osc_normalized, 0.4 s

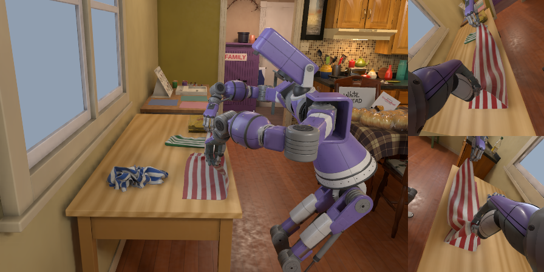R 453 -306 951, 0 1 -100, 38 93 0, 0, tips 16 43 121, 21 58 124, 4 58 124, -12 56 122. L 448 154 951, 0 0 -100, -37 93 0, 0, tips 15 -45 121, 21 -57 125, 4 -52 123, -13 -51 121. Base. Camera 517 1385 1450, -1 -95 -30, -100 1 2

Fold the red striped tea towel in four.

[0.226, -0.026, -0.170, -0.003, -0.039, 0.109, 1.00, 0.000, 0.000, 0.000, 0.000, 0.000, 0.000, 0.000, 0.000, 0.000, 0.000, 0.000, 0.000, 0.230, -0.028, -0.167, 0.005, -0.040, -0.107, 1.00, 0.000, 0.000, 0.000, 0.000, 0.000, 0.000, 0.000, 0.000, 0.000, 0.000, 0.000, 0.000, 0.000, 0.000, 0.000]
